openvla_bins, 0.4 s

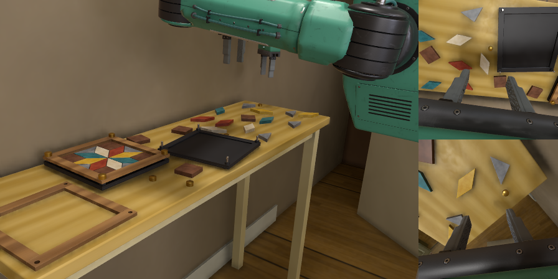R 237 -273 1643, -4 94 33, -33 -32 89, 58. L 76 -251 1245, -4 95 32, -64 22 -74, 60. Base. Camera 1280, 4 -94 -33

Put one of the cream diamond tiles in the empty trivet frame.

103 155 147 129 110 121 118 108 185 163 129 123 126 121 128 128 128
